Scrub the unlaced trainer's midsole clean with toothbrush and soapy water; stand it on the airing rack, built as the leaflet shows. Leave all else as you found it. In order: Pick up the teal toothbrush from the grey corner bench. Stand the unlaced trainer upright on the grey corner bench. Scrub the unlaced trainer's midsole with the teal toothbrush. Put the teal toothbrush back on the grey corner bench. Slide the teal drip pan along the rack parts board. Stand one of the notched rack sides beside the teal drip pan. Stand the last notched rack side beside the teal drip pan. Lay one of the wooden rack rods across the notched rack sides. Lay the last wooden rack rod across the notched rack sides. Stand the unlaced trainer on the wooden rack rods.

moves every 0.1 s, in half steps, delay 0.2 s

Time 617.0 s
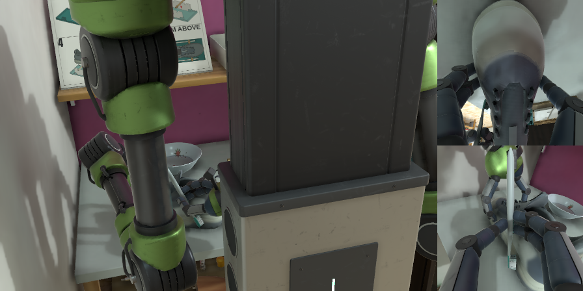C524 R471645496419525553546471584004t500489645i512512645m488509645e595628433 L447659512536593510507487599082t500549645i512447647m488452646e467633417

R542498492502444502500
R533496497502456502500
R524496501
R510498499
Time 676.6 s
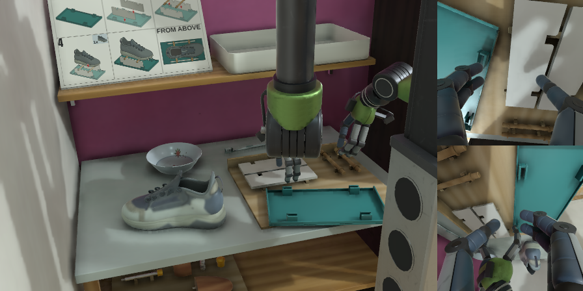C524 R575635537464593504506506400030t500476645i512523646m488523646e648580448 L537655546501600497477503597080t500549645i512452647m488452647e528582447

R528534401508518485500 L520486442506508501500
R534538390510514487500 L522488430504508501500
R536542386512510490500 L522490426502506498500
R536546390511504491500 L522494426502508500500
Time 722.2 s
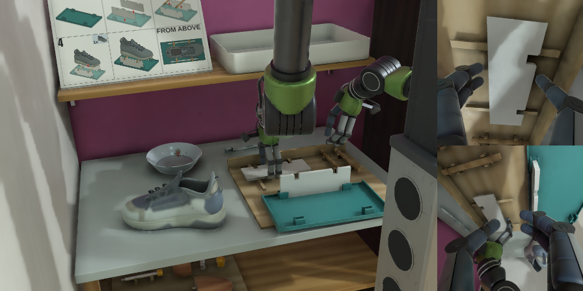C524 R568631546463592510509514401030t500476645i512523647m488523647e643581455 L527662564500600499476501597080t500549646i512452647m488452646e528579465

hold
hold
Lt500496500i500505500m500506501
hold
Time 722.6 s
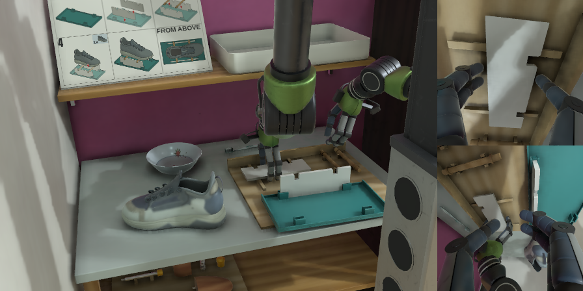C524 R568631546463592510509514401030t500476645i512523647m488523647e643581455 L527664564500600499476501597080t500549646i512452647m488452646e528579465

Li500505500m500505500
Lt500496500i500505500m500505500
Lt500496500i500505500m500505500
Lt500496500i500505500m500505500
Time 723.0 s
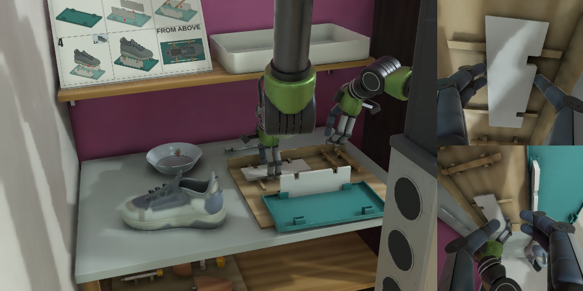C524 R568631546463592510509514401030t500476645i512523647m488523647e643581455 L527664564500600499476501597071t500545646i512457647m488457647e528579465

Li500503500m500503500
Lt500487498i500509499m500509499
Lt500478496i500516498m500516498
Lt500476495i500518497m500518497
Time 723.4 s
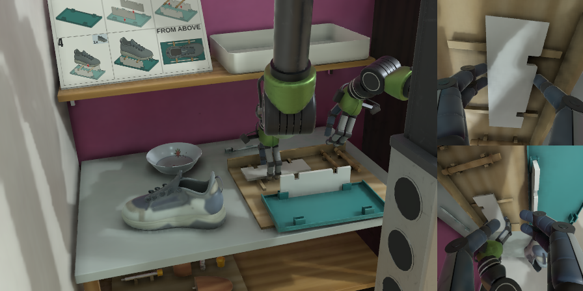C524 R568631546463592510509514401030t500476645i512523647m488523647e643581455 L527664564500600499476501597067t500544646i512460647m488460647e528579465

Lt500476495i500521496m500521496
hold
hold
R505496493500504502500 L500490498
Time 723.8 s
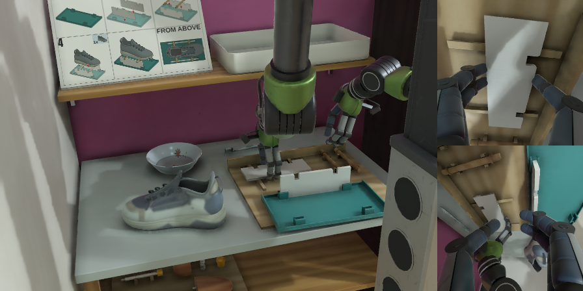C524 R568631546463592510509514401030t500476645i512523647m488523647e643581455 L527664564500600499476501597064t500541645i512460647m488460647e528579465

R508492487501506504500 L501480496
R511486479501510506500 L503464492
R514482476503514508500 L506452489500498500500
R516480472503516508500 L508444487501490492500
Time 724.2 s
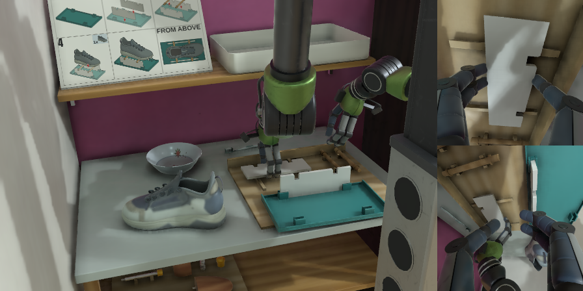C524 R569631545462592511506514401030t500476645i512523647m488523647e644581454 L527662564500600499476501597064t500541645i512460647m488460647e528579465

R516480472503514508500 L508444485499476480500
R516480472503512508500 L510452485497458463500
R514480476503510508500 L512462488495444449500
R514482476503510506500 L514468490494434441500
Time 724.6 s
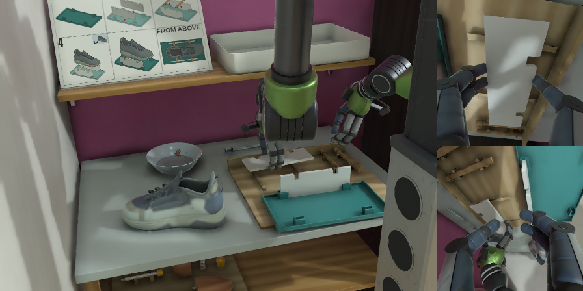C524 R572627541459590515497516401030t500476645i512523647m488523647e648580449 L528653562507600500468502595064t500541645i512460647m488460647e528580461

R514482476503510505500 L516470490492430438500
R514482476503508505500 L518468488488428440500
R514482476503508505500 L518468486484428439500
R513484478503506505500 L518466486480428439500
